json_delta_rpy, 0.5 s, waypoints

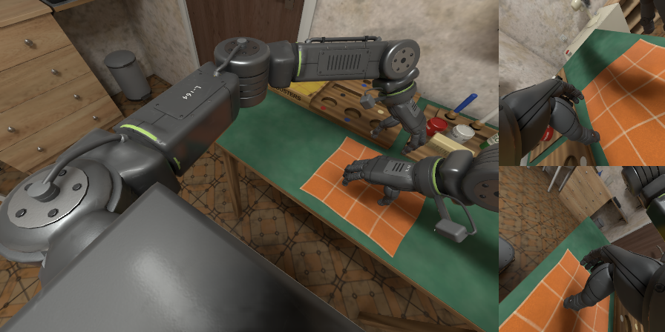R 402 -59 891, 10 -2 -99, 9 100 -1, 64, tips 13 1 104, 18 77 105, 3 77 105, -10 78 102, -22 76 91. L 576 -73 891, 7 -4 -100, 9 100 -3, 64, tips 13 -1 104, 18 -77 106, 4 -77 105, -11 -77 102, -24 -79 90. Base. Head 34 57. Camera 112 38 1280, 44 31 -84, 57 -82 0

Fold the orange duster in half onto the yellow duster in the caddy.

{"right": {"position": {"x": -1.8, "y": -3.0, "z": -22.8}, "rotation": {"roll": 0.0, "pitch": 0.0, "yaw": -1.8}, "grip": 0.79, "thumb": {"thumb_x": -0.1, "thumb_y": 0.8, "thumb_z": -0.1}, "index": {"index_x": 0.0, "index_y": -0.2, "index_z": -0.1}, "middle": {"middle_x": 0.0, "middle_y": 0.2, "middle_z": 0.0}, "ring": {"ring_x": 0.0, "ring_y": 0.2, "ring_z": 0.0}, "little": {"little_x": -0.6, "little_y": 2.8, "little_z": -1.5}}, "left": {"position": {"x": 0.6, "y": -11.0, "z": -21.9}, "rotation": {"roll": -0.4, "pitch": -0.2, "yaw": -2.1}, "thumb": {"thumb_x": -0.2, "thumb_y": 0.2, "thumb_z": 0.9}, "index": {"index_x": 0.0, "index_y": -0.2, "index_z": 0.0}, "middle": {"middle_x": 0.0, "middle_y": -0.2, "middle_z": 0.0}, "ring": {"ring_x": 0.0, "ring_y": 0.1, "ring_z": 0.0}, "little": {"little_x": 0.1, "little_y": 0.0, "little_z": 0.2}}, "base": {"forward": 0.1, "left": 0.0, "turn_left": 0.0}}
